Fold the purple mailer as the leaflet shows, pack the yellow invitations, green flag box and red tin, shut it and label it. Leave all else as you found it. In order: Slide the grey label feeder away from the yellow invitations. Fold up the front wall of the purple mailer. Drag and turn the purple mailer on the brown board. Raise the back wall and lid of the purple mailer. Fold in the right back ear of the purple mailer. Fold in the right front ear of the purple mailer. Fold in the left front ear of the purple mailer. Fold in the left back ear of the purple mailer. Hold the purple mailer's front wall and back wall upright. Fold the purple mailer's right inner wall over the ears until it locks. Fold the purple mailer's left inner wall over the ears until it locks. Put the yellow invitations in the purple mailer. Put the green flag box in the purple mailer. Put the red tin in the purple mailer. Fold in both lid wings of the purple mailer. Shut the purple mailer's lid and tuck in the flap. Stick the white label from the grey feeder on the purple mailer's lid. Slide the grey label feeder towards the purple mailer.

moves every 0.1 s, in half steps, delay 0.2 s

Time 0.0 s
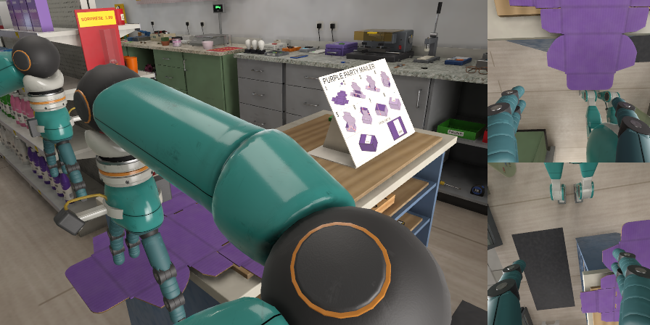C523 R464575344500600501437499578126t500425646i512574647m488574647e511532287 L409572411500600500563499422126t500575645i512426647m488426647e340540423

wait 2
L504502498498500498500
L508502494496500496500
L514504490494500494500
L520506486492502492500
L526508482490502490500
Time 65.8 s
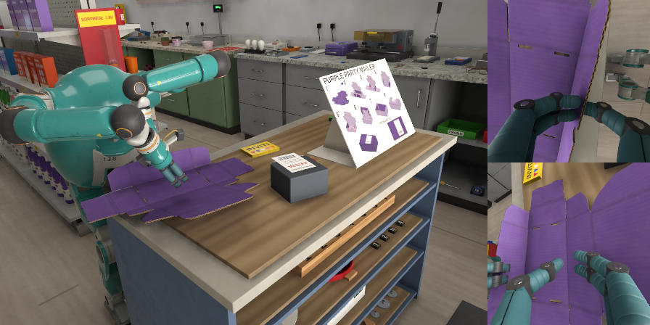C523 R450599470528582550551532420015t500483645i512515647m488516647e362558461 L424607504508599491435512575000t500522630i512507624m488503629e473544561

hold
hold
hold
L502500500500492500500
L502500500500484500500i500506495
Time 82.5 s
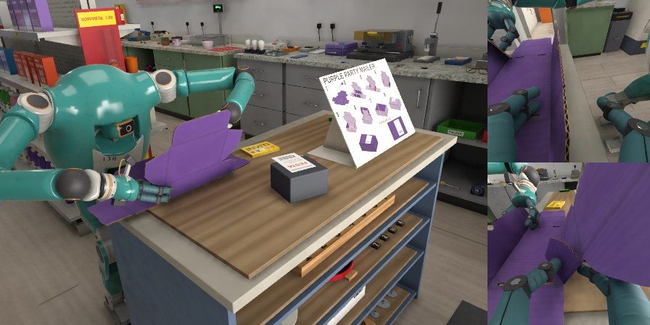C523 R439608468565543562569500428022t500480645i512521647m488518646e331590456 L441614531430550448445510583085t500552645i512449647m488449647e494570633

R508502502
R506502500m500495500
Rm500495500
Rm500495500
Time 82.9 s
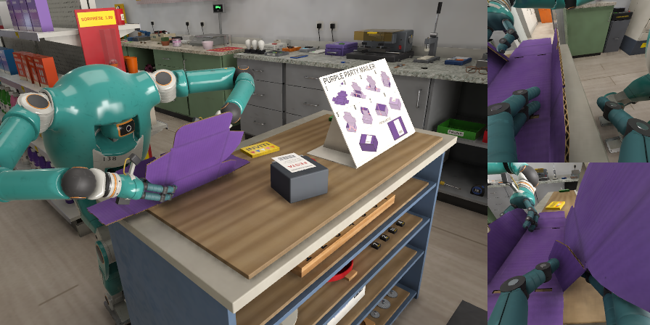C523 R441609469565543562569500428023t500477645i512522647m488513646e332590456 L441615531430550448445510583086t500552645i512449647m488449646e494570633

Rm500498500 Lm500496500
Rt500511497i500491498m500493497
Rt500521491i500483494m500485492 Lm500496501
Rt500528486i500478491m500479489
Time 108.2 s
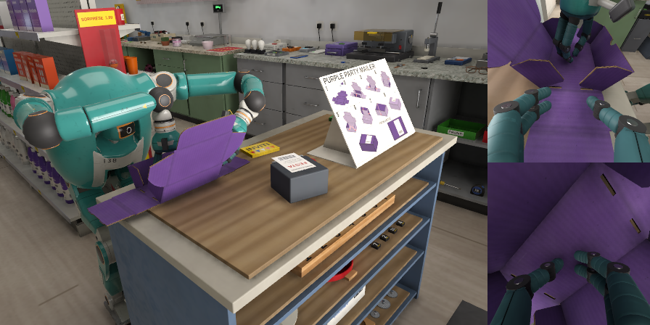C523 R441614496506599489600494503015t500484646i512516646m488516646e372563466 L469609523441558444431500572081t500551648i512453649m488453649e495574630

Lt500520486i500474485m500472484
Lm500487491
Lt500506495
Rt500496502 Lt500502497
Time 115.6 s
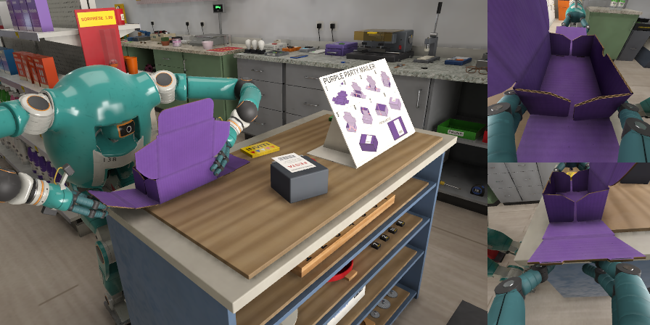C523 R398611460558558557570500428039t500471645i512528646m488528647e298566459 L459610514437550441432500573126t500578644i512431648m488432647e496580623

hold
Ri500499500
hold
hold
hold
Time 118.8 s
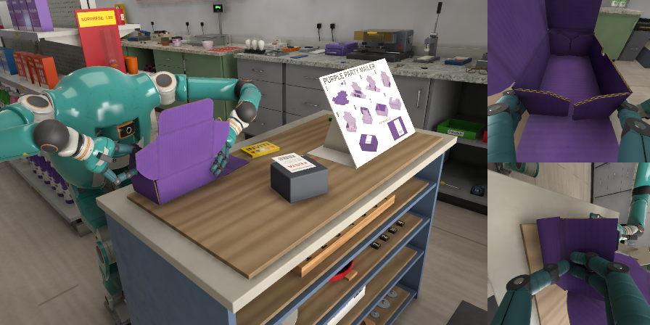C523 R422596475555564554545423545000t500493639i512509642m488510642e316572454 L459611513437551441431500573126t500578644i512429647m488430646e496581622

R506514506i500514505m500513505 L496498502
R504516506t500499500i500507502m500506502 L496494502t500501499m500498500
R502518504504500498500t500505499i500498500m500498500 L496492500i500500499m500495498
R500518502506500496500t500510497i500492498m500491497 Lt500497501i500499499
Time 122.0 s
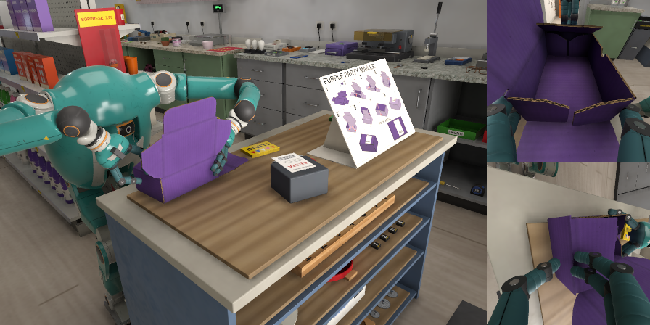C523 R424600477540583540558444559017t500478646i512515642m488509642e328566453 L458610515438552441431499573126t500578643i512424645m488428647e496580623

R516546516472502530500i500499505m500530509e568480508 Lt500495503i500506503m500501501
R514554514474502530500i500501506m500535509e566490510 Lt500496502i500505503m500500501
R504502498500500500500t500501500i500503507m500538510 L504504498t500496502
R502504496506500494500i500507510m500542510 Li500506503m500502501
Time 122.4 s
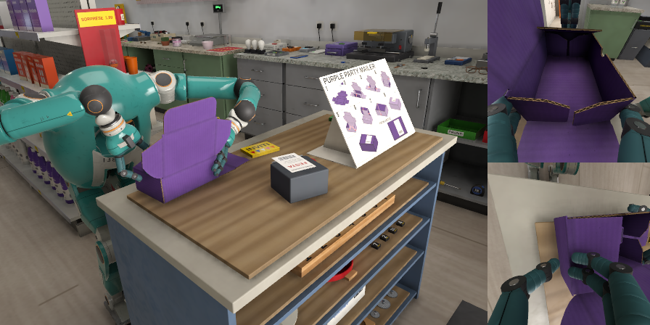C523 R426599479524594523566467567013t500478646i512511640m488505640e340559454 L458610515438552441431499573126t500580643i512421644m488425646e496580623

Ri500509507m500538507
Ri500508502 L500502498500500500500
Ri500511502m500509500 L500502498
Ri500514503m500498500 Lm500501500
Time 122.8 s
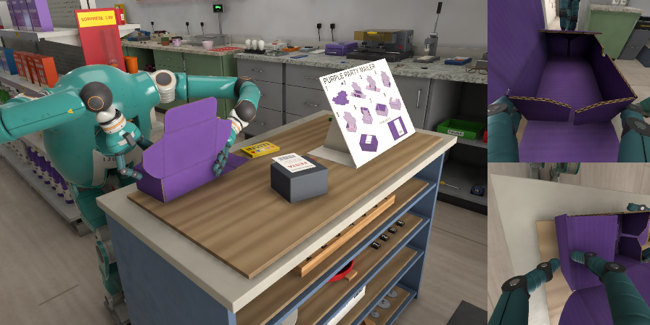C523 R426597478527593525565463566031t500479646i512511646m488543650e338560454 L458611515438551441431499572126t500581642i512422645m488426647e495579624

Ri500515504m500491500 Lt500495502m500500499
Ri500516504m500485499 Li500504502
Ri500518505m500480498 Lt500496502m500499500
Ri500519505m500478497
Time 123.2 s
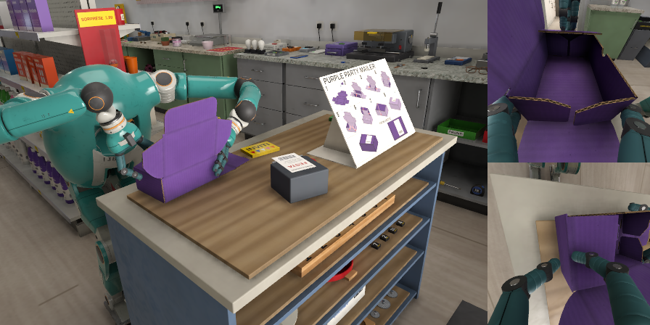C523 R426598478527593525565463566032t500479646i512513644m488544650e338560454 L458611515438551441431499572126t500581642i512422645m488426646e495579624

Ri500520505m500478496
Ri500522505m500480496
R502512502i500518504m500484496 Li500504502
Rm500489497
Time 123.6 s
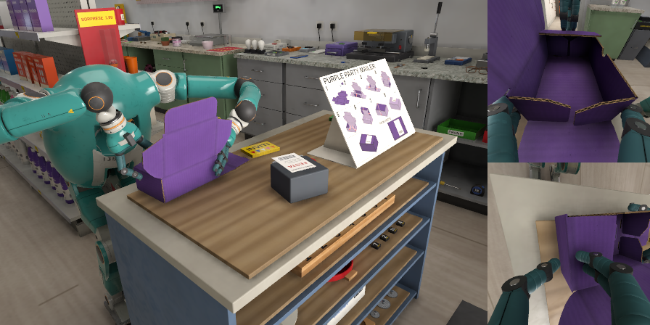C523 R426598478527593525565463566027t500479646i512521646m488526647e338560454 L458611515438551441431499572126t500582642i512422645m488425646e495579624

Ri500507502
Ri500502501
Ri500498501m500495500
Ri500495500
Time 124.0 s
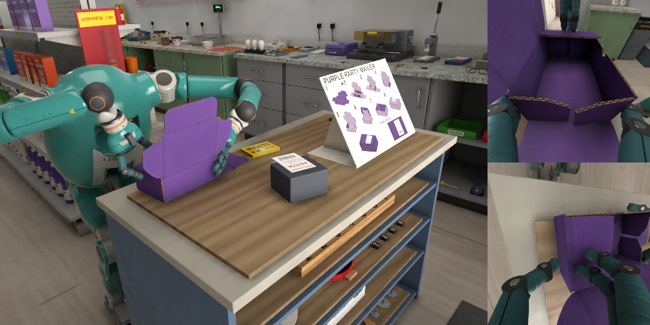C523 R426598479527593525565463567029t500479646i512533649m488517645e338560454 L458611515438551441431499572126t500581642i512421645m488425646e495579624

Ri500493500m500497501
Ri500491499
Ri500490498m500499501
Ri500489497m500501501
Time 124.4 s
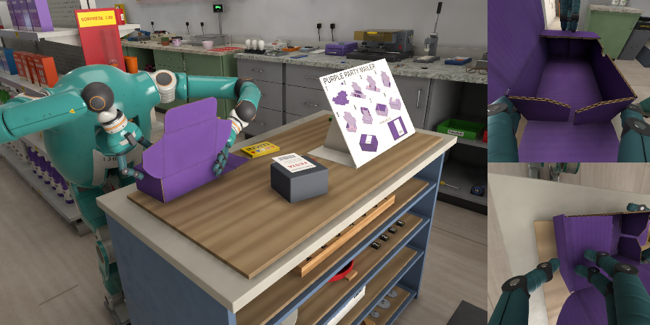C523 R426598479527593525565463566027t500479646i512530649m488516645e338560454 L458611515438551441431499572126t500581642i512421644m488425646e495579624

Ri500489497
R496514496506500498500t500502499i500493498m500500501 Lt500498501i500502501
R494516496518498488500t500506498i500494498m500498500 Lt500501500i500500501
R494516494526498480500t500509497i500493498m500496499 Lt500502499i500498499m500498499
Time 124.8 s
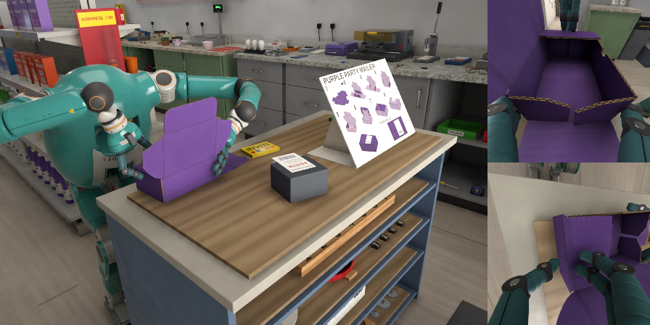C523 R426598478529592527564461566023t500479646i512522647m488516645e337560454 L458611515438551441431499572126t500581642i512421644m488425646e495579624

R494516494528498478500t500509497i500493498m500494499 L498502500t500502499
R494516496528498478500m500494499 Li500500499
R494516496528498478500t500494502i500502501m500502501
R492514496528498480500i500504502m500503501 Lt500501499i500498498m500497498
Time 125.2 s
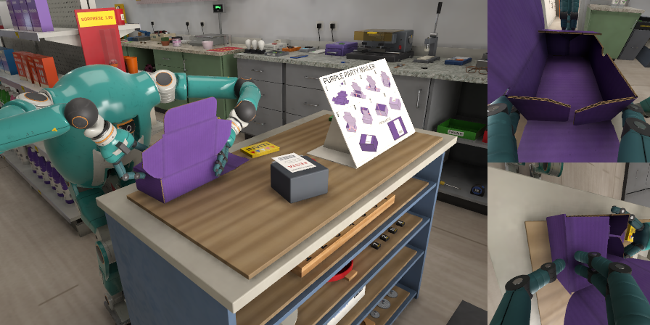C523 R426599478543579544554438557010t500488642i512515645m488516646e327568453 L458611515438551441431499572126t500584641i512418643m488423646e495579624

R494512496524498484500t500493503m500503501
R498510498516498488500i500503502e484516500 Li500498499
R500508500510498492500e490508500
R500510500506500496500m500500501e496510500
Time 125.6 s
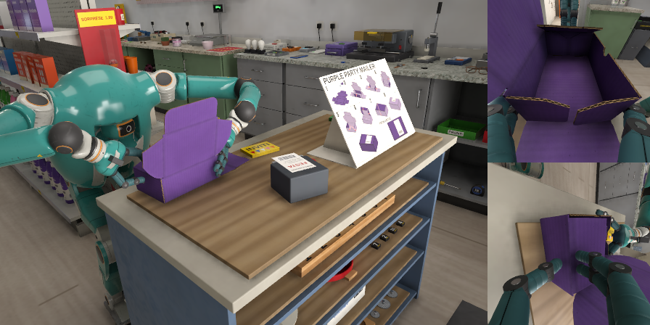C523 R425600477552564557544423547021t500481645i512518647m488519647e321574453 L458611514438551441431499572126t500585640i512417642m488421644e496580624

R500514502506500496500 Lt500498501i500502501m500499499
R500518502506500496500t500503499i500497499m500498499
R500518502506500496500t500506498i500494498m500495498
R500520502506500498500i500493498m500494498
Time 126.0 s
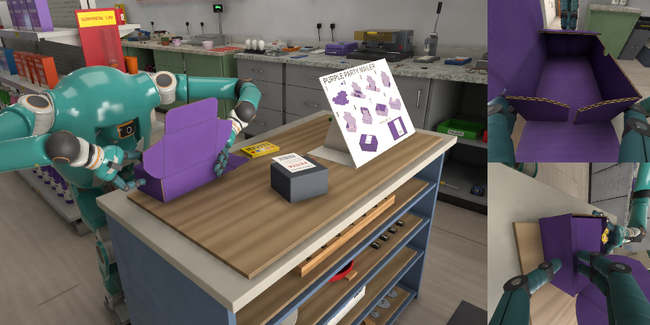C523 R425601477555559560540419543022t500481646i512521648m488521647e320576454 L458611515438551441431499573126t500584641i512417642m488420643e496580624

R500520500504500500500i500493498 Lt500498501i500503501
R500522500 Lt500495503i500506503m500503502
R498522500 Lt500492504i500508504m500506503
R498520500500500502500t500501500 Lt500491504i500507503m500506503
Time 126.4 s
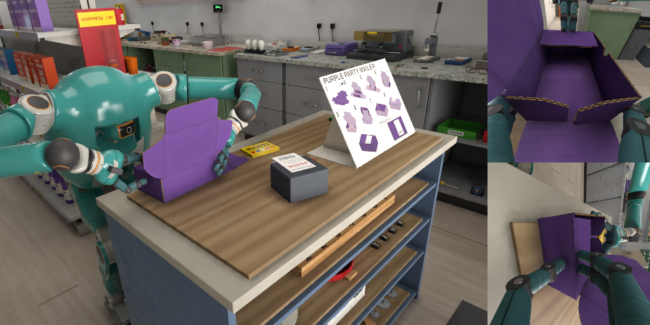C523 R425603478556556561538417541017t500486644i512521647m488521647e319579454 L458611515438551441431499572126t500583641i512419643m488420643e496580624

Rt500502500i500491498m500493499 Lt500493503
Rt500501500i500492498 Lt500496502i500505502m500501500
R500518500498500506500t500497501i500494499m500495499 Lt500498501i500503501
R502516504492500512500t500494501i500497499m500497499 Lt500499501i500502501m500499499
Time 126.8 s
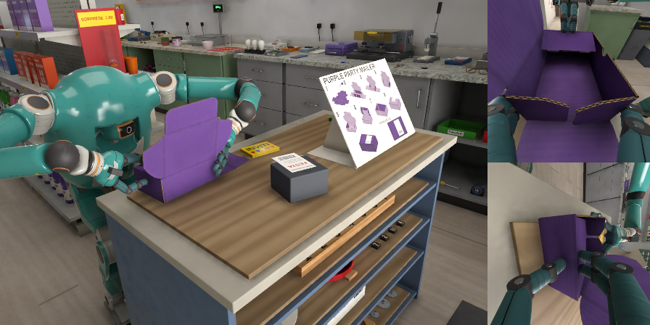C523 R425603478556555562537417541016t500488644i512521647m488522647e319579454 L458611515437551441431499573126t500580642i512421644m488425646e496580624

R506512506484500518500t500493502m500497500 Lm500498499
R508510510478500522500t500495501 Lt500499501i500501501
R510506512474500524500i500495500m500495500 Lm500498499
R506504508480500520500 Lt500498501
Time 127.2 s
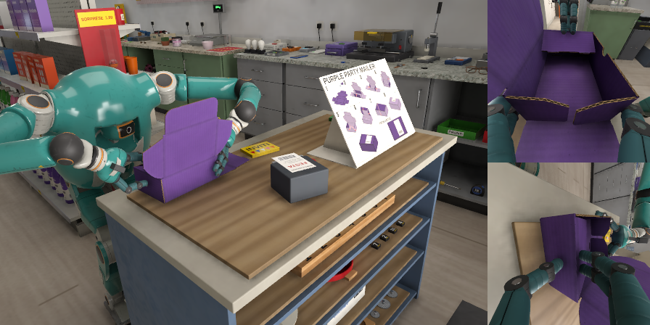C523 R426603479551566556545425548024t500481645i512522647m488523647e323575453 L458611515437551441431499573126t500582642i512420643m488424645e496580624

R502506504490502512500t500503499i500498499m500497499
Rt500508498i500497499m500497499 Lm500499500
Ri500498499
R500508500
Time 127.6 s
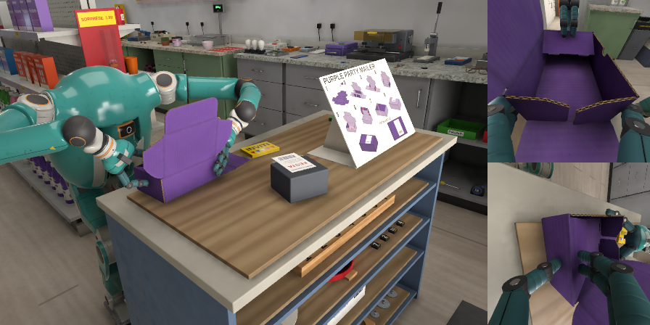C523 R427603480545575549551434555023t500480645i512521646m488521647e327571453 L458611515437551441431499573126t500582642i512420643m488422644e496580624

R502510502494500508500t500502499i500498500m500498500
R506512506482500516500t500499500i500499500m500499500
R508512508476500524500t500497500i500501500m500501500e542470502
R508514510474500526500t500498500e550468504
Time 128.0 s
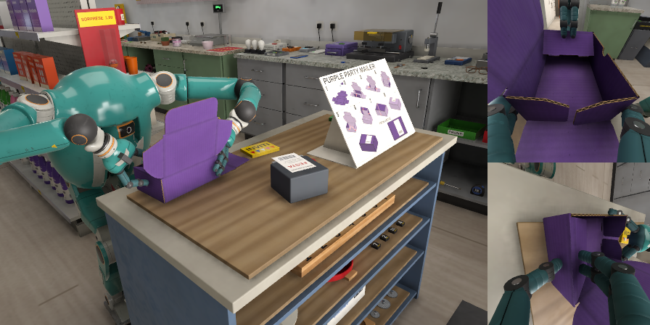C523 R427604480541580544554440558023t500481645i512522646m488522647e330570453 L458611515437551441431499573126t500582642i512420643m488422644e496580624

R508518508472500526500e558470508 Lt500499500
R506518508472500526500
R506516506476500524500t500503500i500498500m500497500 Lt500495502i500504502m500503501
R504522506480502520500t500506498i500496499m500496499 Lt500489505i500509504m500507503
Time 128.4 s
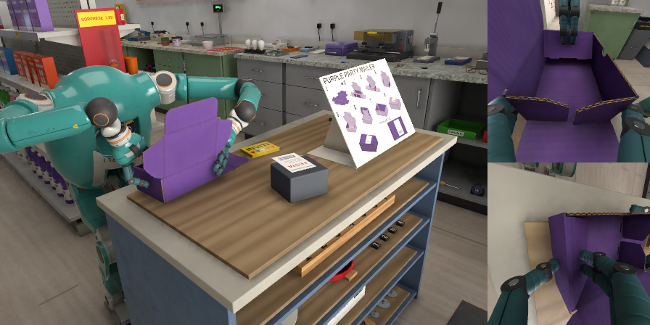C523 R428605481527592530562460567028t500478645i512524646m488524647e338564454 L458610515437551441431499573126t500582642i512420643m488422644e496580624

R504520504482502516500 Lt500482507i500515506m500513505
R502520504486500514500t500507498m500496499 Lt500479507i500518506m500515505
R502520502490500512500t500507498i500497499m500496499 Lt500484506i500513505m500509503
R500518500492500510500t500507498i500497499 Lt500487505m500507502
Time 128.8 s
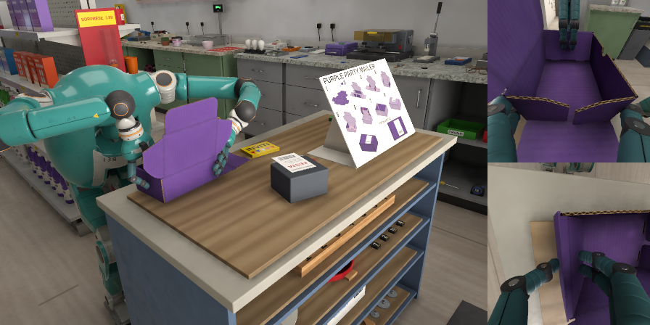C523 R429608481513598514567481572025t500479644i512522646m488522646e349560456 L458611515437551441431499573126t500578643i512423644m488428647e496579624

R498514500492500508500t500508498i500496499m500496499 Lt500490504i500508503m500504501
R498512500492500508500t500507498 Lt500493503i500505503m500501501
R498512500494500508500t500507498i500496500m500496499 Lt500494502i500504502m500500501
R498512498494500508500t500508498i500495500m500495499 Lt500496502i500503502m500499500
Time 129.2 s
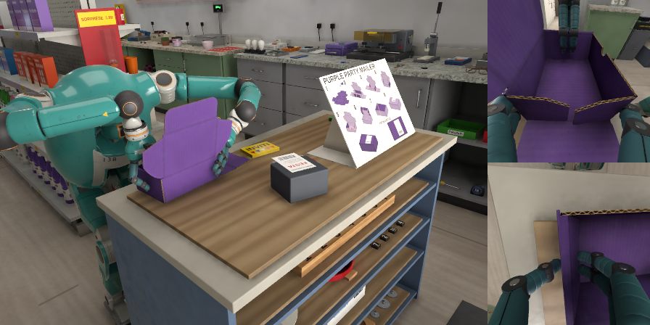C523 R428610481507599509568489573020t500482644i512520645m488520645e352560457 L458611515437551441431499573126t500579643i512423644m488428646e496579624

R498516496494502506500t500508498i500494499m500494499 Lt500497502i500504502
R496518496496502504500t500509498i500493499m500493499 Li500503502
R494520494498500504500t500510497i500492498 Lt500498502m500499500
R494522494m500492498 Lt500498501i500503502
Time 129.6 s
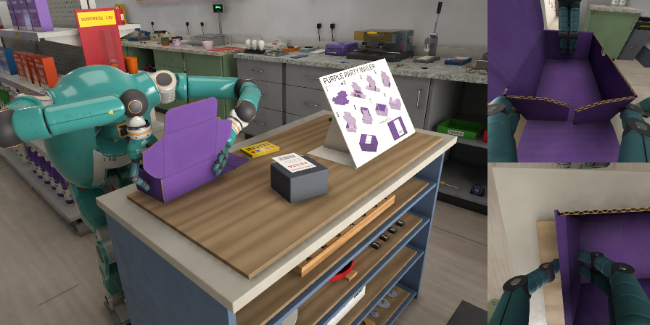C523 R428610481504600504568495573019t500483644i512520645m488520645e355559458 L458611515437551441431499573126t500581643i512421644m488426646e496580624

R494526492t500511496i500491498m500490498
R492528492
R492528492t500512495i500489497m500489497
Lm500500499
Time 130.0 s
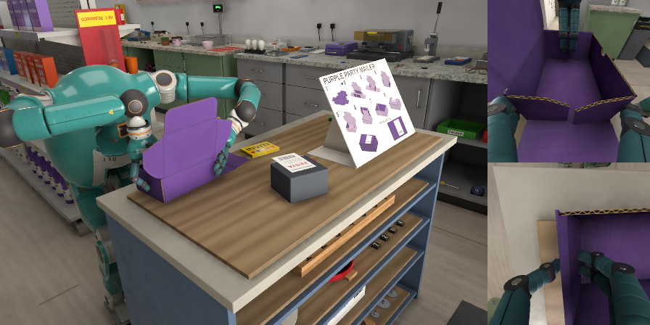C523 R428610481504600504568495574018t500485643i512520645m488520645e354559458 L458611515437551441431499573126t500581643i512419644m488424646e496580624

R492528492t500513495i500488497m500488497
Rt500514495i500487497m500487497
Rt500515494 Lm500499500
Ri500486496m500486496
Rt500516493i500485496m500485496
Lt500495502i500507502m500502501
Rt500517492i500484495m500484495
Lt500496502
Rt500519491i500483495m500482495 Lt500495503i500506503m500503501
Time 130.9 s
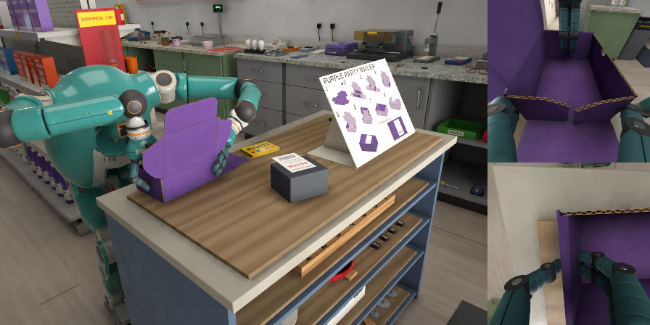C523 R428610481504600504568494573018t500485643i512521645m488520645e354559458 L458611515437551441431499573126t500580643i512421644m488424646e496580624

Lt500491504i500508504m500506502
Rt500520490i500482494m500481494 Lt500489504i500509504m500508502
Lt500491503i500508503m500504501
Rt500521490i500481494 Lt500494503i500506503m500501501
Lt500496502i500504502m500499500
Lt500497501i500503502
Lt500498501
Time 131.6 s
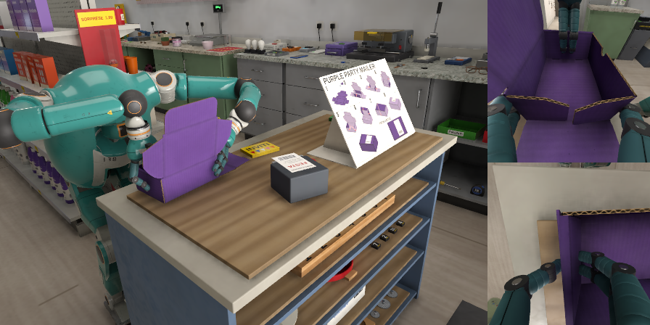C523 R428610481504600504568494573017t500486643i512520645m488520645e354559458 L458611515437551441431499573126t500580643i512421644m488426646e496580624

Li500503502m500499500
hold
Lt500498501
hold
hold
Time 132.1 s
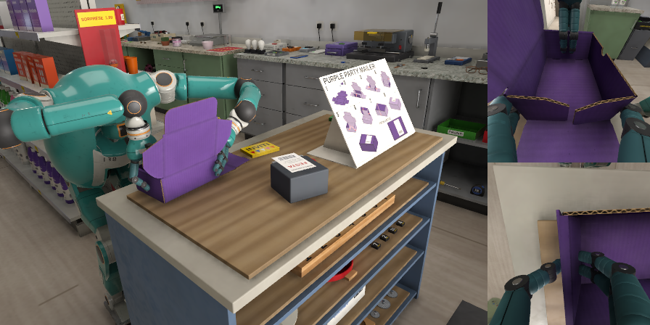C523 R428611480504600504568494573016t500486643i512520645m488520644e354559458 L458611515437551441431499573126t500581643i512420644m488424646e496580624

Lm500499500
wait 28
R494522494
R494518494
R494514494
R494510494
R494508494
hold
R496508496
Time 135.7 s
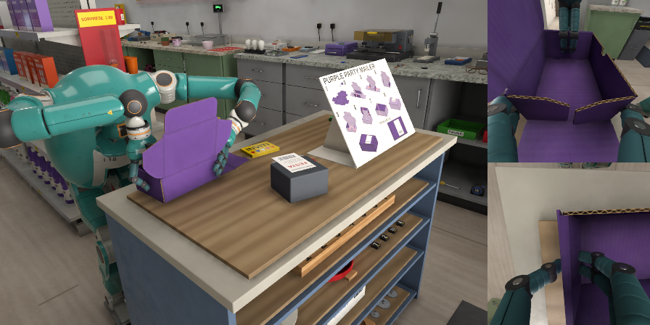C523 R428610480503600504568495573016t500486643i512520645m488520645e354559458 L458611515438551441431499572126t500581642i512420644m488423646e496579624

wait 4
R496508496506502498500t500521488i500480493m500480493
R494508494512502492500
R494508494514502490500
R494508494514500490500
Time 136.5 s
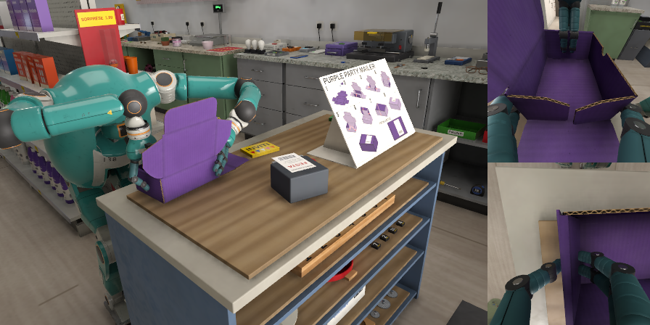C523 R428610480505600507568491573016t500486643i512519645m488519645e352560457 L458611515438551441431499572126t500581642i512420644m488423646e496579624

R496508496514500488500
R496508498514500488500
R496506498514502490500e474506494
R498506498512502492500
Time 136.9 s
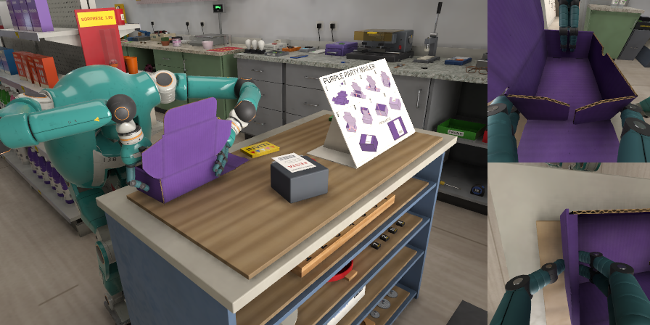C523 R427611480515598516566478572012t500489641i512518645m488518645e345563455 L458611515438551441431499572126t500581642i512420644m488423646e496579624

R500506498508500494500
R500504500506500496500t500518492i500483493m500482493
R500504500
hold
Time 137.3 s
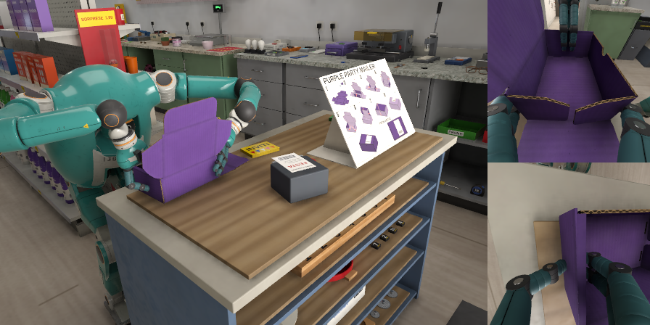C523 R427611479520595523565470570008t500490640i512516645m488516644e341564454 L458611515438551441431499572126t500581642i512420644m488423646e495579624

hold
Rt500517491i500485494m500485494
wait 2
R502504502492500506500
R502506502486500514500
R504506504484500516500
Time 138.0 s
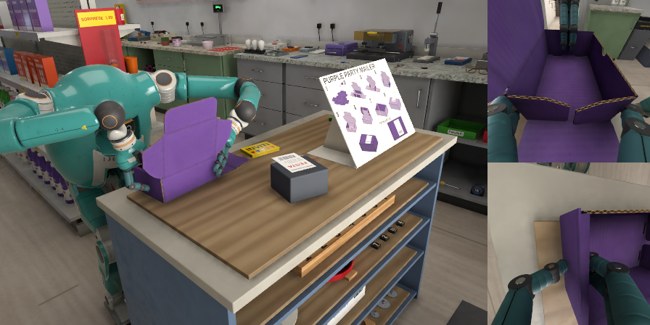C523 R427611479520595523565469570003t500492641i512513644m488513644e342563454 L458611515438551441431499572126t500581642i512420644m488423646e495579624

R502508502484502516500
R502512502484500514500
R502514502486500514500
R502514502490500512500
